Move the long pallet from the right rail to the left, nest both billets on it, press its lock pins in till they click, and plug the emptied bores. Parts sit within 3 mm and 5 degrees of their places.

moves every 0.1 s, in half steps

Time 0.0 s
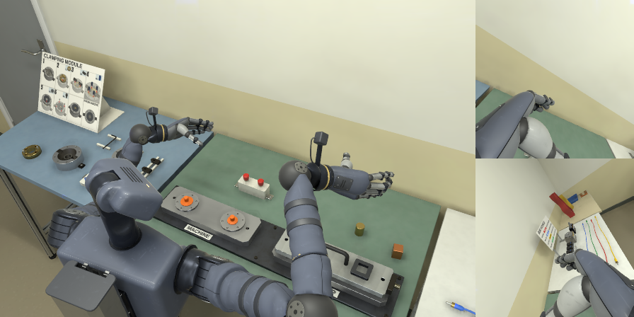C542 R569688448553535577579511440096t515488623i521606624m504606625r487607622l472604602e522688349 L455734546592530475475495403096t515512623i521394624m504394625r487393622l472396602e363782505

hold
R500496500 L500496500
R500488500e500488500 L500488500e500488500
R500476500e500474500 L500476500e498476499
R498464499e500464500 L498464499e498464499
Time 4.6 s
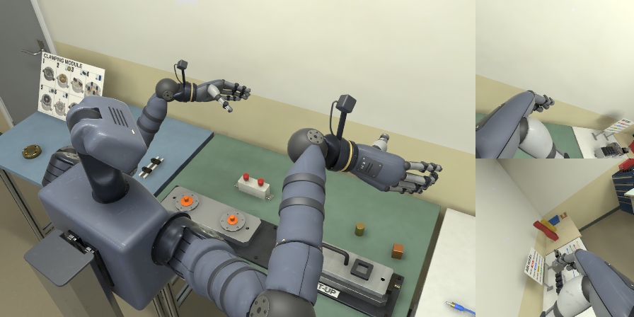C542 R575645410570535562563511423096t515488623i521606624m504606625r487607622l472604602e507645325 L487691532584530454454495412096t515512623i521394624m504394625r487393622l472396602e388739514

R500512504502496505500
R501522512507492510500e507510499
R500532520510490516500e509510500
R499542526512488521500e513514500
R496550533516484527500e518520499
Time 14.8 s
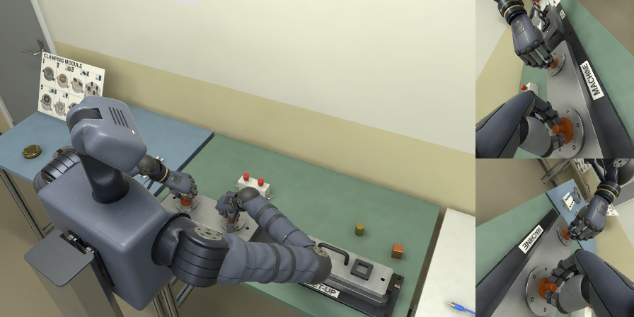C542 R476789496515595526413500550012t515531625i521558626m504559626r488554622l472556609e532734407 L433789521506596528402500520013t515471624i521443626m504442626r488446622l472444609e331739496

Rt501510497i500497498m500498499 Lt501493499i500503499m500501499r500501500
Lt501488497i500505498
Ri499496499m500497499r500499500 Lt501491497m500503499
Rt500507498i499495499r500499500 Lt500492498m500504499r500502500l500502500
Li499506498
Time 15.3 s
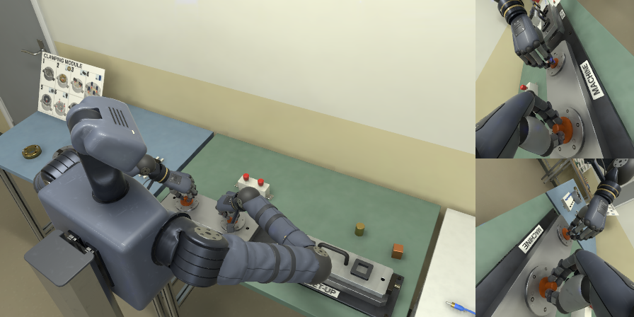C542 R476789496515595526413500550011t515534624i521559625m504559626r488553622l472555609e532734407 L433789521506596528402500520011t515468624i521443625m504442625r488448622l472445609e331739496

hold
hold
hold
R500496500 L500496500
R500492500 L500494500
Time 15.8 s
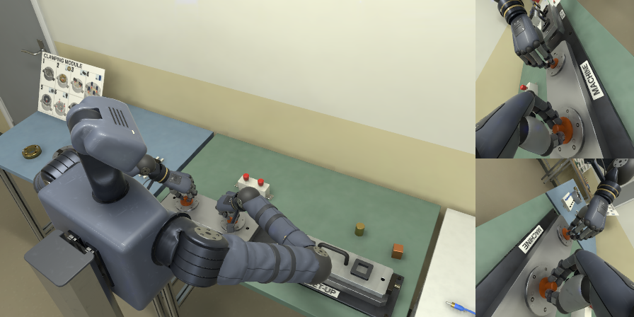C542 R476789496515595526413500550011t515534624i521559626m504559625r488553622l472555609e533734407 L433789521506596528402500520011t515468624i521443625m504442626r488449622l472447609e331739496

R502488501 L500488500
R500482500 L500480500
R500474500 L500474500
R500468500 L500470500
R500466500 L500466500
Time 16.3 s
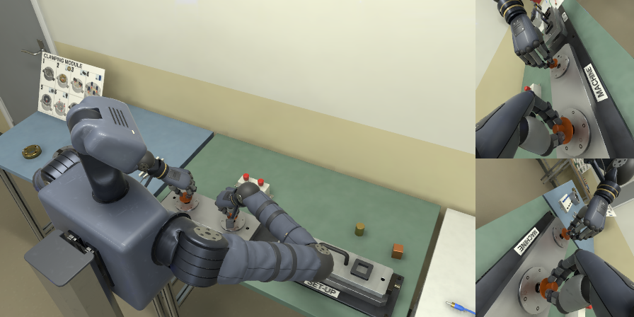C542 R476783496515595526413500550010t515534624i521558625m503559626r488553622l472555609e534732408 L433783521506596528402500520011t515468624i521443625m504442626r488449622l472447609e330737497

R500468500 L500466500
R500480500 L500480500
Rt499507498m501496498 L500494500
hold
hold
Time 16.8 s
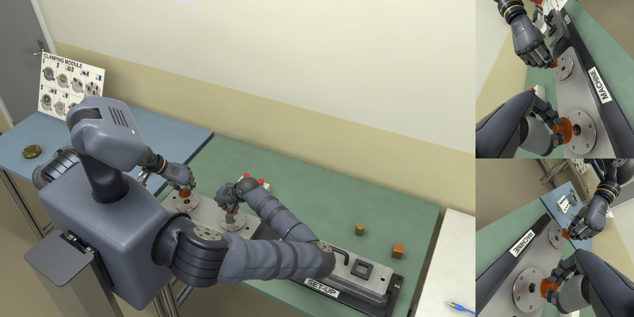C542 R476779496515595526413500550010t515534624i521558625m504559625r488553622l472555609e535730408 L433779521506596528402500520011t515468624i521443625m504442626r488449622l472447609e330735499

R522504499500504500500 L506504511
R549508498499510502500 L513508524
R574512501499516502500 L522512534
R591514502499520502500 L527514543500498500500
R598516501500520504500 L528516550
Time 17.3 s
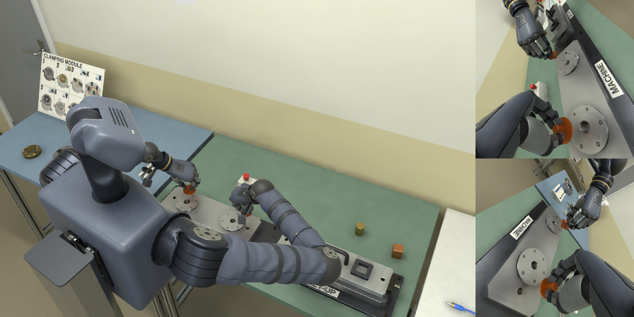C542 R491781496517596524420499559010t515534624i521558625m504560625r488553622l472555609e538729402 L437781529505596528402500519011t515468624i521443625m504442626r488449622l472447609e335738501

R599516499500520504500 L530518555500498500500
R601514500499522502500 L531520558498496499500
R600516502499522502500t500508498 L530520555
R600516502499524502500 L527520547501496498500t500490497m500504498
R598516501498526504500 L523518541t500489497i500506498
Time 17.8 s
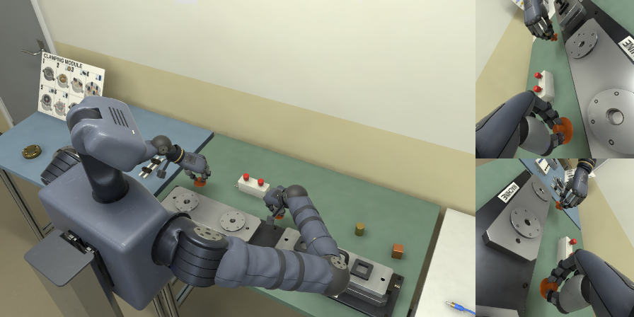C542 R519786497518596519434497575010t515534624i521558625m504560625r488553622l472555609e541726394 L445787544505596527401501517011t515468624i521443625m504442626r488449622l472447609e347742505

R583516501498526504500i500495498m500495498 L517518534t500490497
R568516500499524502500e502496496 L514518528t500492498i500505499
R555516501500516500500t500509497e503496499 L512522521
R547516499500508500500 L510524518
R542520499 L506524511
